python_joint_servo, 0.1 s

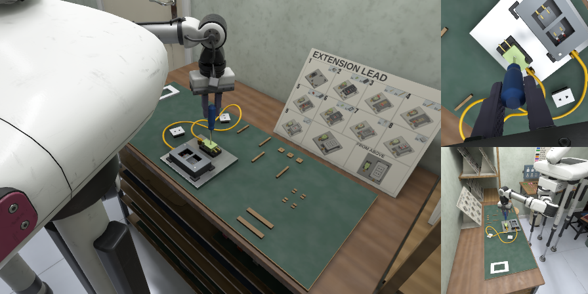R joints -51 105 77 119 -110 -95 -109, 631 -78 167, -1 1 -100, -62 78 2, 22. Torso joints 552. Base. Camera -12 -348 636, 71 27 -65, 37 -93 2
arm.servo_j([-0.890, 1.828, 1.336, 2.080, -1.921, -1.656, -1.902])
arm.gripper.move(0.022)
torso.move(0.552)
base.move(0.000, 0.000, 0.000)

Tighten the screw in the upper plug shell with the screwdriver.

arm.servo_j([-0.866, 1.761, 1.307, 2.083, -1.872, -1.718, -1.389])
arm.gripper.move(0.013)
